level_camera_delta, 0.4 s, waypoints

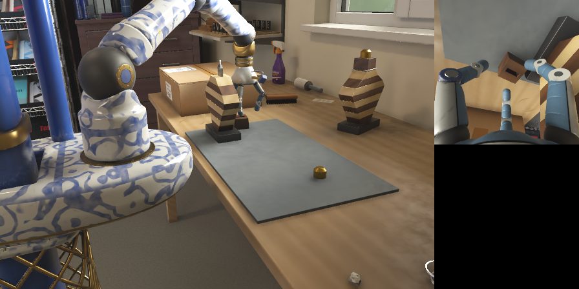R 81 353 1269, -1 100 0, -99 -1 -14, 71, tips 0 -43 146, 38 22 147, -38 21 146. Base. Camera 431, -2 36 93, 100 4 0

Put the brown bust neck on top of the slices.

R499540501500500499501t500500500i500500500m500500500 B500500500
